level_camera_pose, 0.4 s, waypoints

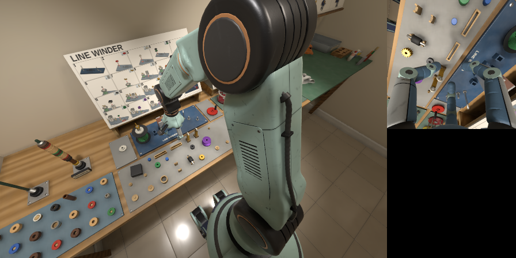R -89 553 386, 0 100 -1, -55 1 83, 48, tips 0 -32 146, 27 16 147, -28 16 146. Base. Camera 669, 0 80 60, 100 0 0
R478638347500600499445501583048t500500500i500500500m500500500 B500500500

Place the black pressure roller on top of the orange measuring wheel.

R498654321500600500446500584048
